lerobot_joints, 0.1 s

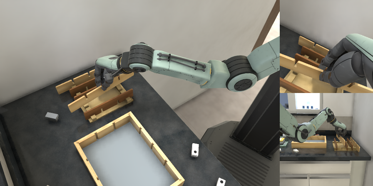R joints 50 42 71 -28 -78 61, 512 -637 979, 22 -15 -96, -32 -94 7, 0, tips 19 46 149, 31 65 151, 8 66 150, -13 49 71. Torso joints 658. Camera 919 -172 1697, -50 -36 -79, -59 81 1
{"j1.pos": 50.1, "j2.pos": 41.5, "j3.pos": 70.7, "j4.pos": -27.5, "j5.pos": -78.4, "j6.pos": 60.6, "grip.pos": 0, "thumb_x.pos": 19.0, "thumb_y.pos": 46.5, "thumb_z.pos": 149.0, "index_x.pos": 31.1, "index_y.pos": 64.6, "index_z.pos": 150.7, "middle_x.pos": 7.6, "middle_y.pos": 66.2, "middle_z.pos": 149.8, "ring_x.pos": -13.5, "ring_y.pos": 49.2, "ring_z.pos": 71.5, "t1.pos": 657.9}

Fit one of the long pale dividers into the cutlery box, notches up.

{"j1.pos": 49.8, "j2.pos": 40.3, "j3.pos": 76.7, "j4.pos": -23.8, "j5.pos": -80.5, "j6.pos": 53.6, "grip.pos": 0, "thumb_x.pos": 21.6, "thumb_y.pos": 68.6, "thumb_z.pos": 141.0, "index_x.pos": 28.2, "index_y.pos": 52.7, "index_z.pos": 146.2, "middle_x.pos": 7.1, "middle_y.pos": 57.4, "middle_z.pos": 145.7, "ring_x.pos": -13.5, "ring_y.pos": 49.9, "ring_z.pos": 69.0, "t1.pos": 657.8}
